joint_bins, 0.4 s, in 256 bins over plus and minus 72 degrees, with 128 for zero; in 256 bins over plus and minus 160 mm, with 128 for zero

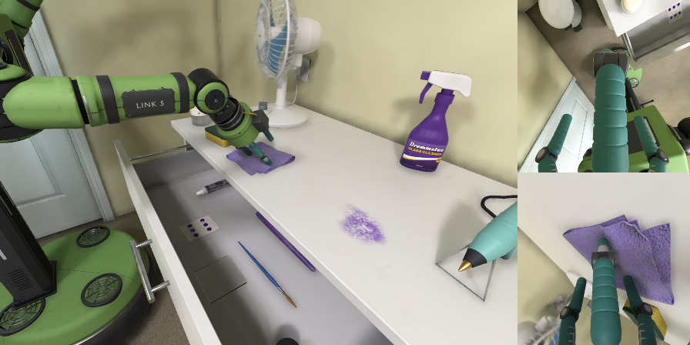R joints 62 80 -63 81 98 -47 72, 572 -503 234, 66 15 -74, -72 -16 -67, 64. L joints 138 -10 -109 33 140 -115 47, 452 -30 561, 0 0 -100, 0 -100 0, 102. Torso joints 596. Camera 240 -963 515, 49 70 -52, 83 -56 3

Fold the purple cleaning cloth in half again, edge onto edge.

124 140 126 145 121 136 146 159 128 128 128 127 128 128 128 255 128
